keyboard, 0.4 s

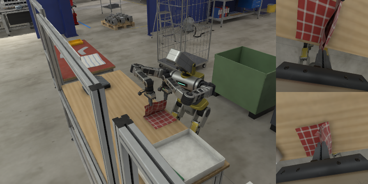R 45 1024 1513, 5 100 3, -52 0 86, 3. L 178 1021 1583, -3 100 5, -51 -6 86, 2. Base. Camera 1977, -3 51 86, 100 6 0

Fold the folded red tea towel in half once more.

R> a9 w17 e3 x3 L> a6 w11 e3 z3 B 0 0 2.2
